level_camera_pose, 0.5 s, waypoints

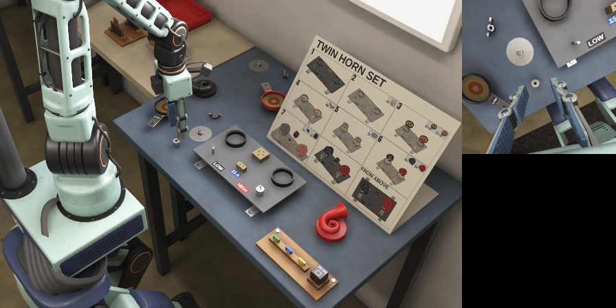R -131 974 1042, 1 100 -1, 43 -1 -90, 44. Base. Camera 1056, 0 72 69, 100 -1 0
R467743510501600499543499410044 B500500500

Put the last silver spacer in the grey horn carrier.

R465749512501600500543500409044
